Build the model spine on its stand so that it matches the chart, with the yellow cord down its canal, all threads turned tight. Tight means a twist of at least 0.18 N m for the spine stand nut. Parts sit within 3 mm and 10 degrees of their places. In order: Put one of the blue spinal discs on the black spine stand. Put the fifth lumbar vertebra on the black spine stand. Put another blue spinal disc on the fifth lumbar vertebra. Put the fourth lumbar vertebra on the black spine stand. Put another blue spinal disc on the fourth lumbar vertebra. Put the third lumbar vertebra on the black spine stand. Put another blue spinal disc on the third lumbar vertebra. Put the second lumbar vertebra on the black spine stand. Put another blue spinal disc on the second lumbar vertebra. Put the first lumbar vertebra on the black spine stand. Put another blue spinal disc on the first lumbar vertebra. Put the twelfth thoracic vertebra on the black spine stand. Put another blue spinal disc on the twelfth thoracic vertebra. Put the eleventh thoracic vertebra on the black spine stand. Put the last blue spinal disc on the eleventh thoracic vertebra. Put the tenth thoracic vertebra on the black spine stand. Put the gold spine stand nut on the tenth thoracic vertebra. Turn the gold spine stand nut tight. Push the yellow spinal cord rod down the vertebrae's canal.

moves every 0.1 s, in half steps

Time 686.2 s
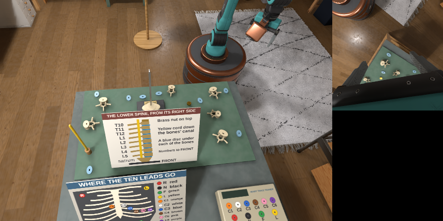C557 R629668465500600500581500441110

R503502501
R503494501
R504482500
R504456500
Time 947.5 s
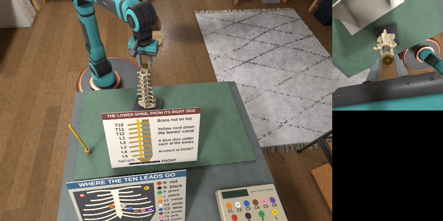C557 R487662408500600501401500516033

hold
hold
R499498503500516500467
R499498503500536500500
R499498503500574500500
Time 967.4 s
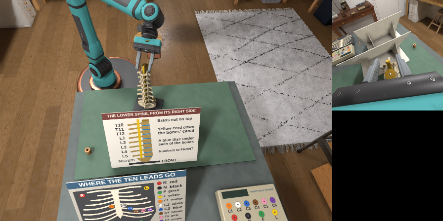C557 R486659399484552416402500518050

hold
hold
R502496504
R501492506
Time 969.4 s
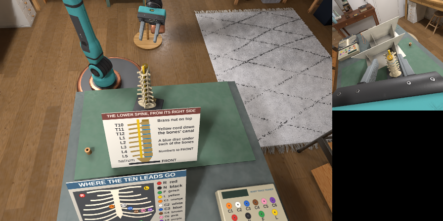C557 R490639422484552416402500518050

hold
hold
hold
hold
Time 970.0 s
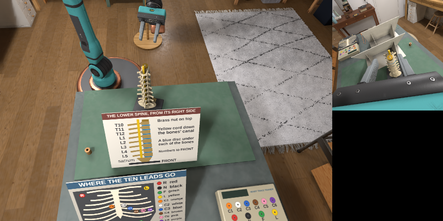C557 R490639422484552416402500518050

done
